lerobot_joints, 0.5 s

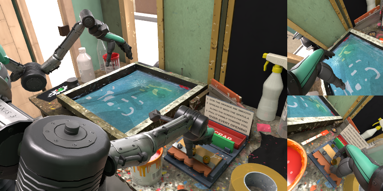R joints 62 73 -79 91 90 -33 -15, 518 -353 79, -1 1 -100, 88 47 0, 15, tips 16 27 124, 17 68 125, 7 45 63, -10 43 55, -22 42 51. L joints 38 7 -18 107 5 -99 20, 555 125 234, 0 0 -100, -100 0 0, 96, tips 15 12 123, 21 -106 124, 4 -106 125, -13 -107 122, -28 -104 102. Torso joints 258. Base. Camera 118 -705 597, 48 72 -51, 81 -58 -7
{"right_j1.pos": 62.5, "right_j2.pos": 72.8, "right_j3.pos": -79.3, "right_j4.pos": 91.4, "right_j5.pos": 89.6, "right_j6.pos": -32.7, "right_j7.pos": -14.9, "right_grip.pos": 15, "right_thumb_x.pos": 15.7, "right_thumb_y.pos": 26.7, "right_thumb_z.pos": 123.5, "right_index_x.pos": 16.7, "right_index_y.pos": 67.8, "right_index_z.pos": 125.5, "right_middle_x.pos": 6.8, "right_middle_y.pos": 44.7, "right_middle_z.pos": 63.1, "right_ring_x.pos": -9.7, "right_ring_y.pos": 43.4, "right_ring_z.pos": 55.5, "right_little_x.pos": -21.7, "right_little_y.pos": 41.7, "right_little_z.pos": 50.8, "left_j1.pos": 37.9, "left_j2.pos": 7.2, "left_j3.pos": -18.2, "left_j4.pos": 106.7, "left_j5.pos": 5.1, "left_j6.pos": -99.3, "left_j7.pos": 19.7, "left_grip.pos": 100, "left_thumb_x.pos": 15.0, "left_thumb_y.pos": 12.0, "left_thumb_z.pos": 123.1, "left_index_x.pos": 21.1, "left_index_y.pos": -105.7, "left_index_z.pos": 124.2, "left_middle_x.pos": 4.0, "left_middle_y.pos": -106.2, "left_middle_z.pos": 125.3, "left_ring_x.pos": -12.6, "left_ring_y.pos": -106.9, "left_ring_z.pos": 121.5, "left_little_x.pos": -28.1, "left_little_y.pos": -104.4, "left_little_z.pos": 102.2, "t1.pos": 258.2, "forward.pos": 0.0, "left.pos": 0.0, "turn_left.pos": 0.0}

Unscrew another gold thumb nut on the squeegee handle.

{"right_j1.pos": 59.3, "right_j2.pos": 70.8, "right_j3.pos": -76.8, "right_j4.pos": 102.0, "right_j5.pos": 40.1, "right_j6.pos": -49.4, "right_j7.pos": 63.3, "right_grip.pos": 15, "right_thumb_x.pos": 15.9, "right_thumb_y.pos": 27.0, "right_thumb_z.pos": 123.6, "right_index_x.pos": 16.8, "right_index_y.pos": 66.9, "right_index_z.pos": 125.3, "right_middle_x.pos": 6.8, "right_middle_y.pos": 44.5, "right_middle_z.pos": 63.2, "right_ring_x.pos": -9.9, "right_ring_y.pos": 43.7, "right_ring_z.pos": 55.3, "right_little_x.pos": -21.4, "right_little_y.pos": 41.7, "right_little_z.pos": 50.9, "left_j1.pos": 37.8, "left_j2.pos": 7.2, "left_j3.pos": -18.2, "left_j4.pos": 106.6, "left_j5.pos": 5.1, "left_j6.pos": -99.3, "left_j7.pos": 19.7, "left_grip.pos": 100, "left_thumb_x.pos": 15.0, "left_thumb_y.pos": 12.0, "left_thumb_z.pos": 123.1, "left_index_x.pos": 21.1, "left_index_y.pos": -105.7, "left_index_z.pos": 124.2, "left_middle_x.pos": 4.0, "left_middle_y.pos": -106.2, "left_middle_z.pos": 125.3, "left_ring_x.pos": -12.6, "left_ring_y.pos": -106.9, "left_ring_z.pos": 121.5, "left_little_x.pos": -28.1, "left_little_y.pos": -104.4, "left_little_z.pos": 102.2, "t1.pos": 258.2, "forward.pos": -0.1, "left.pos": -0.1, "turn_left.pos": 0.0}
